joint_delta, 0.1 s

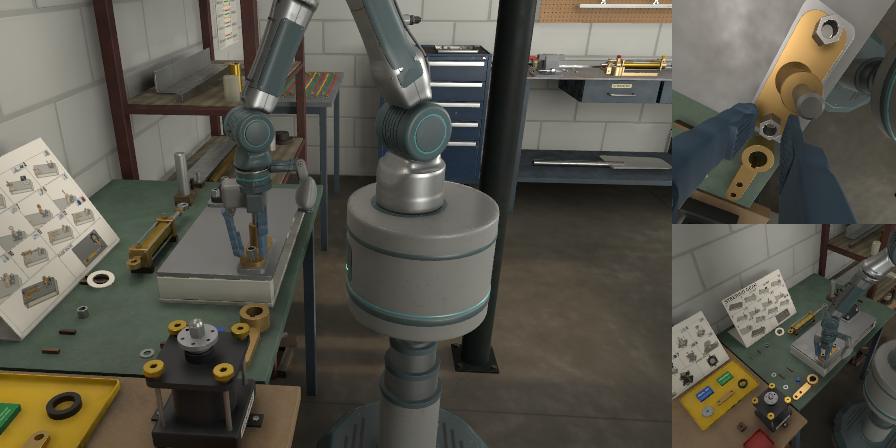R joints -35 20 135 0 26 -70, 332 214 930, -1 -1 -100, -96 -26 1, 28. Torso joints 207. Base. Camera 69 1198 1441, 10 -91 -41, -99 -11 0

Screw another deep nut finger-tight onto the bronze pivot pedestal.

R507500500493499224500 B500500500
